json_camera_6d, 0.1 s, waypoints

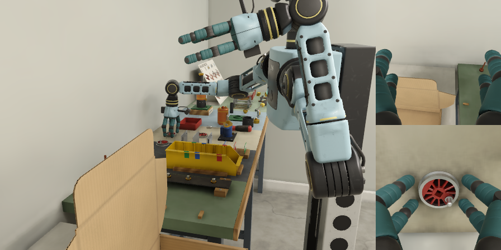R -81 35 1613, -4 96 29, -29 27 -92, 57, tips 19 -37 131, 19 37 131, -19 36 131, -19 -37 131. L 13 -155 668, -94 25 25, 19 -24 95, 112, tips 19 66 131, 19 -66 131, -19 -66 131, -19 66 131. Base. Camera 1366, -1 -96 -28
{"right": {"position": [-0.081, 0.035, 1.613], "rotation": [0.956, 0.122, -0.266, -0.290, 0.270, -0.918], "gripper": 0.057, "thumb": [0.019, -0.037, 0.131], "index": [0.019, 0.037, 0.131], "middle": [-0.019, 0.036, 0.131], "ring": [-0.019, -0.037, 0.131]}, "left": {"position": [0.013, -0.155, 0.668], "rotation": [-0.295, -0.938, -0.183, 0.187, -0.245, 0.951], "gripper": 0.112, "thumb": [0.019, 0.066, 0.131], "index": [0.019, -0.066, 0.131], "middle": [-0.019, -0.066, 0.131], "ring": [-0.019, 0.066, 0.131]}, "base": [0.000, 0.000, 0.000]}

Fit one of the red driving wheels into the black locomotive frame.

{"right": {"position": [-0.082, 0.041, 1.614], "rotation": [0.957, 0.070, -0.281, -0.290, 0.275, -0.917], "gripper": 0.058, "thumb": [0.019, -0.037, 0.131], "index": [0.019, 0.037, 0.131], "middle": [-0.019, 0.037, 0.131], "ring": [-0.019, -0.037, 0.131]}, "left": {"position": [0.014, -0.155, 0.667], "rotation": [-0.293, -0.938, -0.184, 0.187, -0.245, 0.951], "gripper": 0.112, "thumb": [0.019, 0.066, 0.131], "index": [0.019, -0.066, 0.131], "middle": [-0.019, -0.066, 0.131], "ring": [-0.019, 0.066, 0.131]}, "base": [0.000, 0.000, 0.000]}
